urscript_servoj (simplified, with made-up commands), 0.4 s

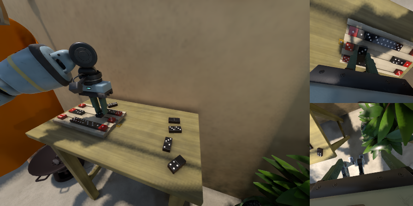R joints 160 43 -73 106 -61 115 -108, 484 -209 174, 0 0 -100, 0 -100 0, 110. L joints 151 63 -84 101 100 -108 49, 555 372 61, 0 1 -100, -16 99 1, 23. Torso joints 79. Base. Camera 313 35 299, 80 33 -50, 38 -92 0
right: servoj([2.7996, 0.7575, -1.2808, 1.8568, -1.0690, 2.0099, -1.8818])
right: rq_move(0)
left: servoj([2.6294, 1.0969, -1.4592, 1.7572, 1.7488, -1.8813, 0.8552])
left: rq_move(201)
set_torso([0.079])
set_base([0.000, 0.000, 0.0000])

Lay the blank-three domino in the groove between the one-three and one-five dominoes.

right: servoj([2.8204, 0.7576, -1.2917, 1.8507, -1.0583, 2.0089, -1.8854])
left: servoj([2.6858, 1.0986, -1.5142, 1.7550, 1.7725, -1.8669, 1.5568])
left: rq_move(255)
set_torso([0.075])
